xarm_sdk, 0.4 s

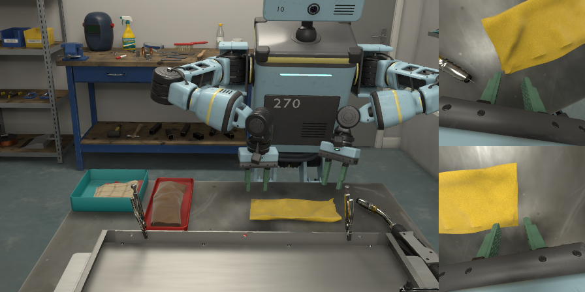R 434 -166 63, -5 -1 -100, 11 -99 0, 41. L 398 67 62, 26 -18 -95, -58 -81 0, 37. Base. Camera 1638 -235 659, -93 -3 -36, -4 100 1
right.set_servo_cartesian([434.4, -165.7, 62.7, 179.9, 2.7, 6.5])
right.set_gripper_position(316)
left.set_servo_cartesian([397.8, 67.2, 61.5, -179.8, -18.7, -35.6])
left.set_gripper_position(285)
base.move(0.0, 0.0, 0.0)

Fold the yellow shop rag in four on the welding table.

right.set_servo_cartesian([472.0, -149.6, 65.7, 180.1, 7.8, 3.8])
right.set_gripper_position(320)
left.set_servo_cartesian([397.5, 49.9, 65.0, -180.4, -15.1, -19.3])
base.move(0.0, -0.2, 0.0)
